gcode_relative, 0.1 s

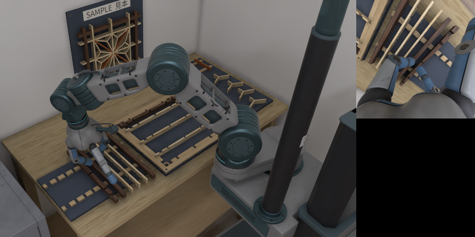R 403 445 877, -1 -18 -98, 1 98 -18, 13, tips 0 -16 157, 129 0 133, 0 16 157, -129 0 133. Base. Camera -408 785 1759, 59 -49 -64, -60 -80 5

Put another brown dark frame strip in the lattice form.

G91 G1 X0.5 Y3.9 Z-8.1 A-0.2 B0.0 C1.3 S13.2
